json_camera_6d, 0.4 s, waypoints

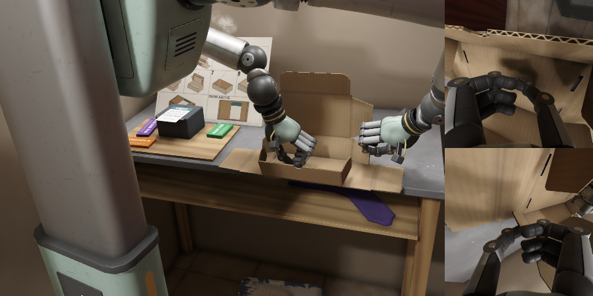R 389 6 1120, -34 40 85, -90 -39 -18, 0, tips 0 -1 145, 23 11 109, 0 11 108, -23 11 108. L 203 45 1156, 44 82 37, -81 20 55, 0, tips 0 -2 142, 23 -11 108, 0 -12 108, -23 -11 108. Base. Camera 594, -9 -89 -45
{"right": {"position": [0.389, 0.006, 1.120], "rotation": [-0.261, 0.828, -0.496, -0.903, -0.391, -0.178], "gripper": 0.000, "thumb": [0.000, -0.001, 0.145], "index": [0.023, 0.011, 0.109], "middle": [0.000, 0.011, 0.108], "ring": [-0.023, 0.011, 0.108]}, "left": {"position": [0.203, 0.045, 1.156], "rotation": [-0.372, 0.545, -0.751, -0.814, 0.196, 0.546], "gripper": 0.000, "thumb": [0.000, -0.002, 0.142], "index": [0.023, -0.011, 0.108], "middle": [0.000, -0.012, 0.108], "ring": [-0.023, -0.011, 0.108]}, "base": [0.000, 0.000, 0.000]}

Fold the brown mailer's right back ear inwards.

{"right": {"position": [0.328, 0.006, 1.135], "rotation": [-0.368, 0.736, -0.568, -0.897, -0.442, 0.007], "gripper": 0.000, "thumb": [0.000, 0.001, 0.145], "index": [0.023, 0.011, 0.109], "middle": [0.000, 0.012, 0.108], "ring": [-0.023, 0.011, 0.109]}, "left": {"position": [0.200, 0.058, 1.164], "rotation": [-0.375, 0.543, -0.751, -0.820, 0.183, 0.542], "gripper": 0.022, "thumb": [0.000, 0.029, 0.153], "index": [0.023, -0.012, 0.108], "middle": [0.000, -0.012, 0.108], "ring": [-0.023, -0.012, 0.108]}, "base": [0.000, 0.000, 0.000]}
